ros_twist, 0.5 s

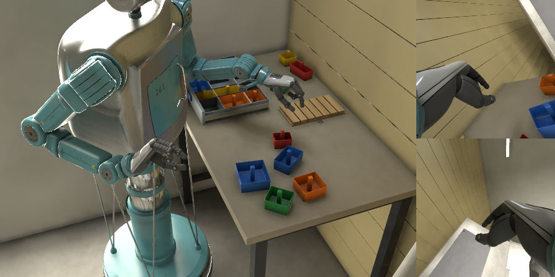R 307 -268 291, 99 1 -11, 11 0 99, 11, tips 15 28 125, 15 65 126, 6 43 74. L 487 236 179, 60 -16 -78, -79 -2 -61, 11, tips 15 -29 124, 15 -65 125, 6 -44 74. Base. Camera 756 -1087 1107, -32 71 -62, 92 39 -3

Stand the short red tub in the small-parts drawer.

right_twist: {linear: {x: 0.000, y: 0.000, z: 0.000}, angular: {x: 0.00, y: 0.00, z: 0.00}}
right_gripper: {position: 0.011}
right_thumb: {thumb_x: 0.000, thumb_y: 0.000, thumb_z: 0.000}
right_index: {index_x: 0.000, index_y: 0.000, index_z: 0.000}
right_middle: {middle_x: 0.000, middle_y: 0.000, middle_z: 0.000}
left_twist: {linear: {x: 0.004, y: 0.087, z: -0.039}, angular: {x: 0.36, y: 0.98, z: 0.32}}
left_gripper: {position: 0.011}
left_thumb: {thumb_x: 0.000, thumb_y: 0.000, thumb_z: 0.000}
left_index: {index_x: 0.000, index_y: 0.000, index_z: 0.000}
left_middle: {middle_x: 0.000, middle_y: 0.000, middle_z: 0.000}
cmd_vel: {linear: {x: 0.000, y: 0.000}, angular: {z: 0.000}}
